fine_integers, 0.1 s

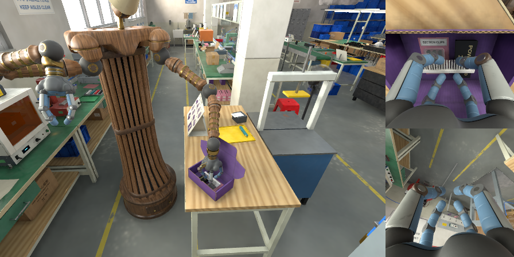R 550 -470 631, 45 -21 -87, 67 72 17, 37, tips 0 -28 179, 28 -1 179, 0 28 178, -28 0 179. L 748 206 50, -1 0 -100, -64 -77 1, 46, tips 0 34 178, 34 3 178, -3 -32 178, -31 -4 179. Base. Camera 1403 -408 1019, -69 49 -54, 58 82 0
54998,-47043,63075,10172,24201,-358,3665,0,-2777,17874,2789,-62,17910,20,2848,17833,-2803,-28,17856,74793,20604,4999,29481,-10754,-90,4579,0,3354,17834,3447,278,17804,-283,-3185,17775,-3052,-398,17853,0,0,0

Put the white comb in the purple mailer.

54934,-47046,63125,10162,24184,-365,3689,0,-2775,17878,2780,-55,17914,29,2839,17830,-2800,-36,17855,74801,20593,4437,29495,-10772,3,4553,0,3605,17734,3496,-22,17705,16,-3434,17675,-3302,3,17653,2,-10,-2
